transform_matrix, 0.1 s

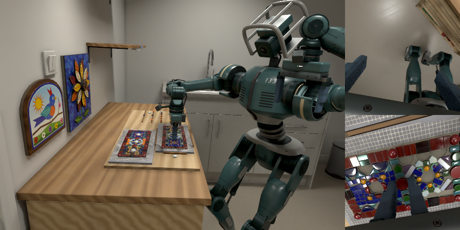R 421 -190 39, 0 0 -100, -53 -85 0, 18. L 329 292 307, 0 0 -100, 0 -100 0, 110. Base. Camera 995 629 449, -54 -79 -29, -84 55 5
right matrix: 0.849 -0.528 0.001 0.421 -0.528 -0.849 -0.002 -0.190 0.002 0.001 -1.000 0.039; gripper: 0.018
left matrix: 1.000 0.000 0.000 0.329 0.000 -1.000 0.000 0.292 0.000 0.000 -1.000 0.307; gripper: 0.110
base: 0.000 0.000 0.000

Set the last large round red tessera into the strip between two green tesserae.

right matrix: 0.849 -0.528 0.001 0.420 -0.528 -0.849 -0.002 -0.190 0.002 0.001 -1.000 0.039; gripper: 0.028
